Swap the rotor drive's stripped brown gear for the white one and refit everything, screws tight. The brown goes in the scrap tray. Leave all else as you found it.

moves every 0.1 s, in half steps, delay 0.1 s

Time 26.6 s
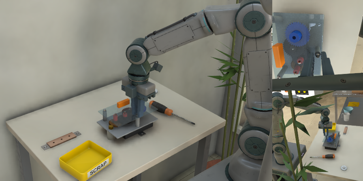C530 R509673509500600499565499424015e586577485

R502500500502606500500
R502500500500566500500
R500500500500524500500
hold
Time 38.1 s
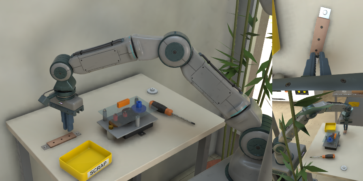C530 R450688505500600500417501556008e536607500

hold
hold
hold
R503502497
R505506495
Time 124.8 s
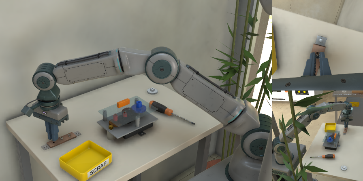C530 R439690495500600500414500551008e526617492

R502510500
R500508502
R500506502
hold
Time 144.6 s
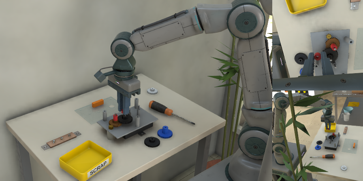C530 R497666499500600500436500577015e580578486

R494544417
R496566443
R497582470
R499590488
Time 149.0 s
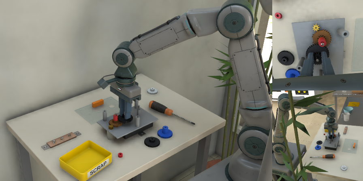C530 R498677514500600500436500577017e575580492

R502430493
R509442477
R514464457
R522488431
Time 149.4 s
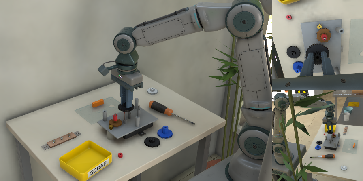C530 R499665510500600500436500577017e580578489

R531506410
R531524412
R525544426
R515568453
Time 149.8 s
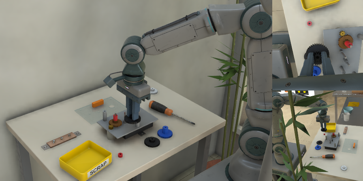C530 R505667493500600501436500577017e587576483

R508586473
R504592491
R501586498
R500562500
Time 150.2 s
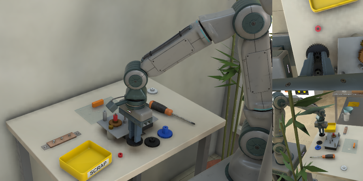C530 R507685487500600500436500577017e582577484

R500536500
R500514502
R500504502500500500511
hold
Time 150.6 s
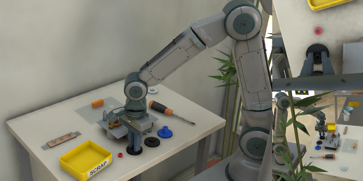C530 R507692487500600500436500577017e577579485

hold
hold
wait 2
R500486500
R500468500500500500497
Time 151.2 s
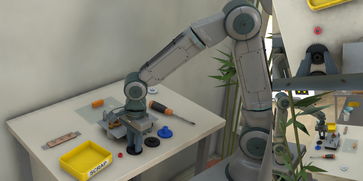C530 R507692488500600500436500577028e577579486

R502440500
R500420500
R495414505
R489422515
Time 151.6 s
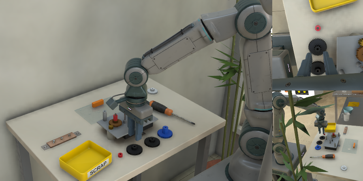C530 R506678488500600500436500577025e583577483

R479444530
R468464545
R454480563
R446488573
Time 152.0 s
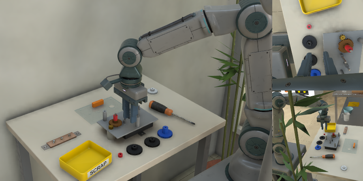C530 R501667495500600500436500577025e584577484

R450498570
R457508558
R472520538
R484532520
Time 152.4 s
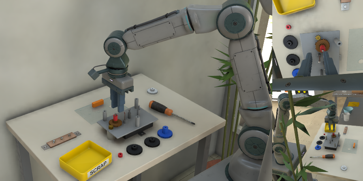C530 R491668509500600500436500577025e574580491

R494538510
R499540502
R500534500
R502524500
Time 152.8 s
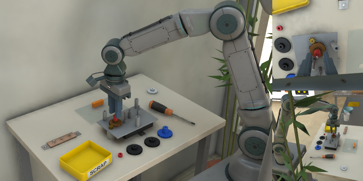C530 R490676511500600500436500577025e570582493

R502512500
R500504500
hold
R500500500500500500476
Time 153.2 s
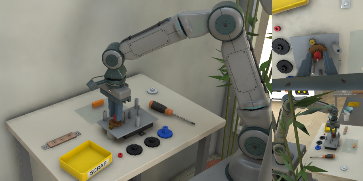C530 R490678511500600500436500577025e569583494

hold
hold
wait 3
R500484500
R500466500
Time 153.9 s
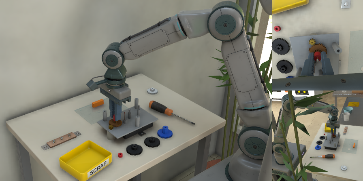C530 R490678511500600500436500577015e569583494

R500448498
R498442490
R489454472
R482472451
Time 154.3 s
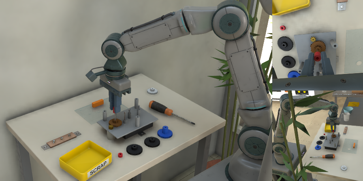C530 R490669510500600500436500577015e572581492

R473490433
R471504425
R476524438
R484544461
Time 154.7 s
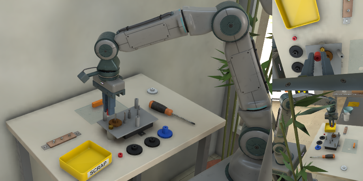C530 R484665497500600500436500577015e569582489

R491568482e472510497
R497590495e469514500
R500594500
R500584502
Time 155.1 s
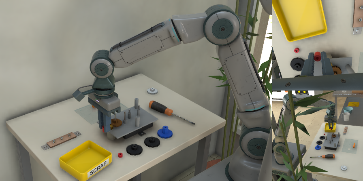C530 R482679491500600500436500577015e563584489

R500558500
R500534500
R502514501
R500504502500500500511
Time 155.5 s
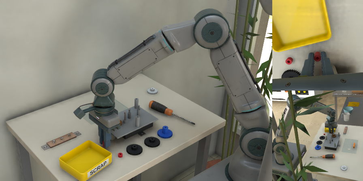C530 R482693491500600500436500577015e558587490

R500500500
hold
hold
hold
hold
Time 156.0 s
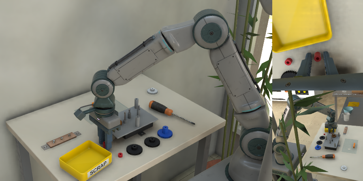C530 R482693491500600500436500577026e558588490

R500484500
R500466500
R500440500
R502420500
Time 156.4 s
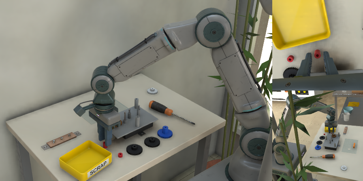C530 R482688491500600500436500577026e559587490

R502410500
R503416503
R506436515
R512454530
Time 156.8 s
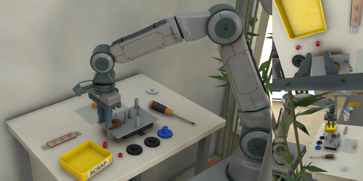C530 R482670492500600500436500577026e566583488

R522476556
R529492575
R529510573
R522524556
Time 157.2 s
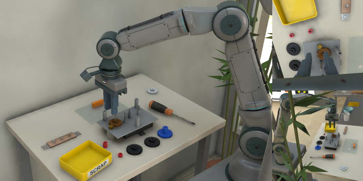C530 R487666505500600500436500577026e571581490

R512532532
R506536515
R501544504
R500552502
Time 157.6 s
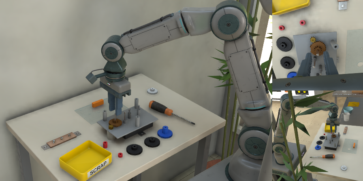C530 R490673511500600500436500577026e571582492

R500544500
R502528500
R502512500
R500504500
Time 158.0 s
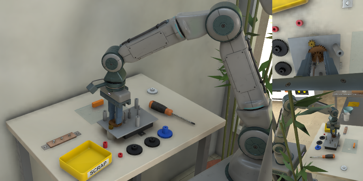C530 R490681511501600500436500577026e568583494

hold
R500500500500500502474
hold
R500498500500500500500
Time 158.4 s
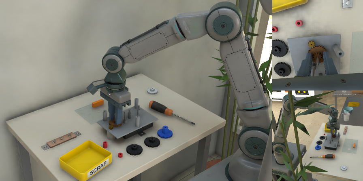C530 R490682511500600500436500577017e568583494

hold
hold
hold
R500484500
R500466500
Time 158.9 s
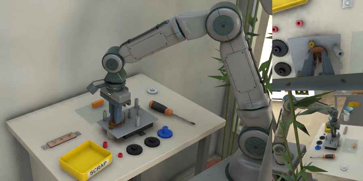C530 R490681511500600500436500577017e568583494

R500440500
R500424498500502500500
R498424490500512500500
R491440482500522500500
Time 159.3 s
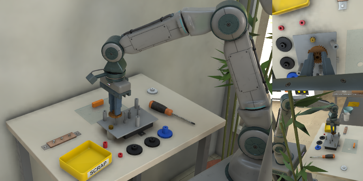C530 R490670511500600500437500577017e571581492

R483466465500526500500
R475492451500528500500
R467516436500532500500
R464530431500534500500
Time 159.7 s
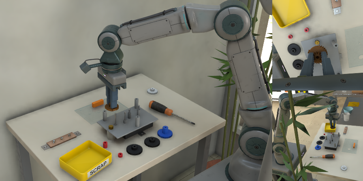C530 R486662504500600500452500588017e571581489

R464538429500536500500
R464540429498538500500
R464540429498538500500
R464538429500536500500
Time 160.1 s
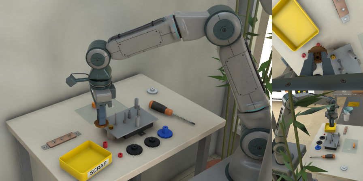C530 R479669488500600500477500597017e563584486

R466536430500534500500
R467534436500532500500
R476526452500526502500
R484518469500518502500
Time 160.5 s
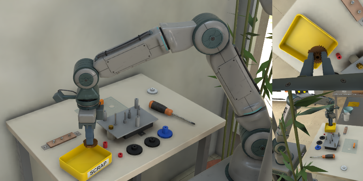C530 R471677474501600500502500600017e554589482

R492506485
hold
hold
hold
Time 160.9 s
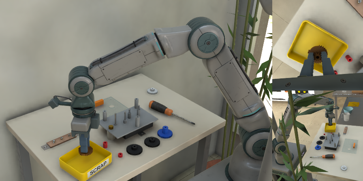C530 R469680469500600500510500599017e552590480

hold
R502512500
R502526500
R500542500
R500550502
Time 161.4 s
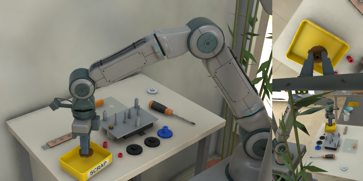C530 R469682469500600500510500599017e551591480

R500542502
R500526500
R500510500
R500502500500500500511
